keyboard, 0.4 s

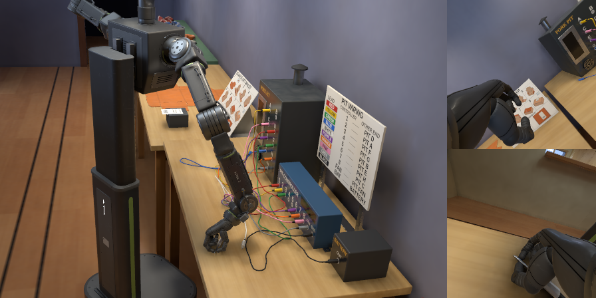R 25 995 1324, 0 91 -42, -100 0 0, 1, tips 15 28 90, 16 45 92, 6 37 55, -8 35 49, -18 35 45. L -216 640 2286, 33 94 8, -92 34 -21, 13, tips 14 -22 90, 14 -58 92, 5 -37 62, -8 -34 55, -18 -33 50. Base. Camera 994, 2 42 91, 100 -5 0

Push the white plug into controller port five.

R> z5 thumb 0 -2 0 index -1 7 0 middle 0 0 7 ring 0 0 3 little 0 -1 3
